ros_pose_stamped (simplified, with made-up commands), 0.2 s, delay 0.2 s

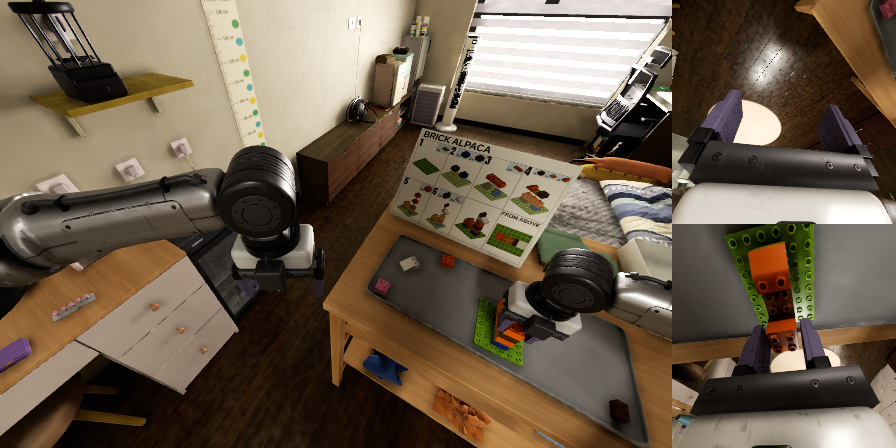R 440 -369 87, 0 0 -100, -50 -86 0, 39. L 442 78 252, 0 0 -100, 0 -100 0, 94. Base. Camera 242 0 570, 72 0 -69, 0 -100 0
right_pose: {position: {x: 0.4403, y: -0.3694, z: 0.0869}, orientation: {x: 0.965, y: -0.262, z: 0.001, w: 0.001}}
right_gripper: {position: 0.0389}
left_pose: {position: {x: 0.4420, y: 0.0776, z: 0.2522}, orientation: {x: -1.000, y: 0.000, z: 0.000, w: 0.000}}
left_gripper: {position: 0.0940}
base: {forward: 0.0000, left: 0.0000, turn_left: 0.000}

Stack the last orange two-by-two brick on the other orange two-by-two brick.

right_pose: {position: {x: 0.4668, y: -0.3641, z: 0.1294}, orientation: {x: 0.967, y: -0.254, z: 0.001, w: 0.001}}
right_gripper: {position: 0.0459}
